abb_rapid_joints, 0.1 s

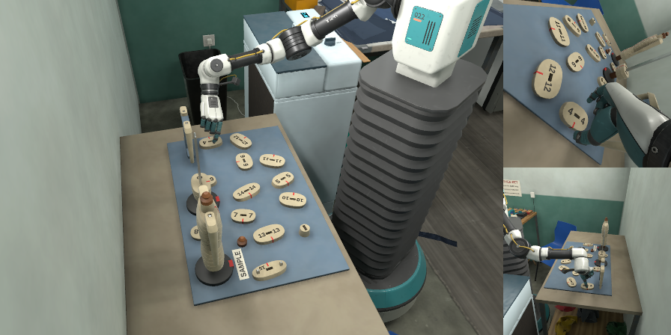R joints 19 45 64 78 -73 -94, 456 -498 57, 24 -11 -97, 42 91 0, 44, tips 15 6 124, 15 87 125, 6 44 74, -10 40 66, -21 39 60. Torso joints 457. Base. Camera 1182 442 979, -52 -52 -68, -71 70 0
MoveAbsJ [18.7,44.5,63.5,78.4,-73.3,-94.2], vmax, fine, tool0;
g_MoveTo 44.0;
Set_thumb [15.1,6.4,124.2];
Set_index [14.9,87.3,125.4];
Set_middle [6.1,43.5,73.9];
Set_ring [-10.0,40.3,65.8];
Set_little [-21.0,39.4,59.6];
Set_torso [456.9];
Set_base [0.0,0.0,0.0];

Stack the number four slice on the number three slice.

MoveAbsJ [21.7,42.3,57.6,76.6,-73.2,-98.1], vmax, fine, tool0;
g_MoveTo 44.1;
Set_thumb [15.0,5.8,124.7];
Set_index [14.9,87.0,125.6];
Set_middle [6.1,43.5,74.0];
Set_ring [-10.1,40.0,65.0];
Set_little [-21.2,39.3,59.4];
Set_base [0.0,0.2,0.0];
